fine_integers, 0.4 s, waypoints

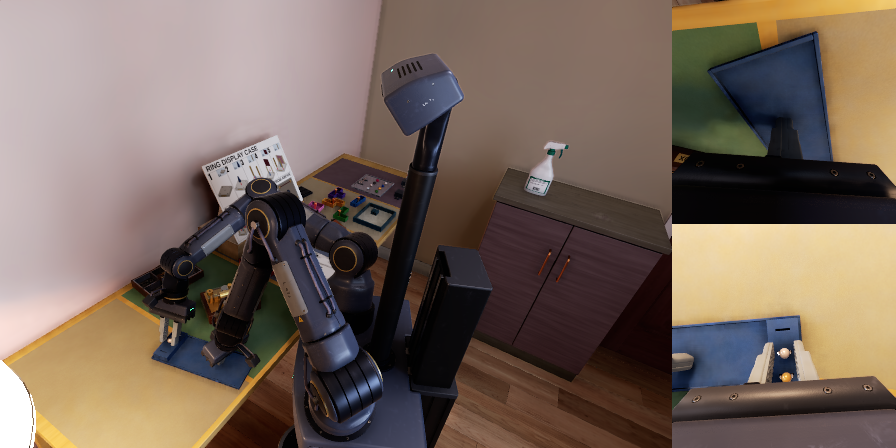R 538 -38 892, 8 34 -94, 98 -22 0, 25. L 389 -10 868, 28 -20 -94, 58 82 0, 0. Base. Camera 112 656 1779, 1 -84 -54, -99 -7 10
53812,-3757,89169,-22535,-18055,-4101,2491,38908,-995,86784,8474,26704,-1490,0,0,0,0

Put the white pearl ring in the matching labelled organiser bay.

53838,-3823,89159,-22569,-18066,-4080,1116,38917,-1008,86305,8380,26773,-1555,0,22,38,0
